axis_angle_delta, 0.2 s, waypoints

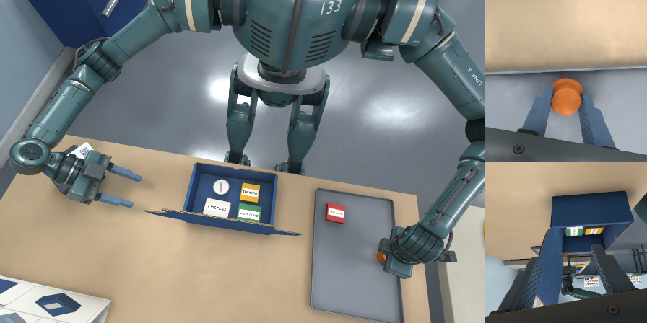R 465 -322 172, -1 77 -64, -99 -12 -13, 60. L 487 376 24, 4 20 -98, 97 -24 -1, 31. Base. Camera 599 -21 757, -41 -7 -91, -18 98 1

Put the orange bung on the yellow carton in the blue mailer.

right position: 0.0 0.0 0.0
left position: 0.0 0.0 1.5; gripper: 2.6
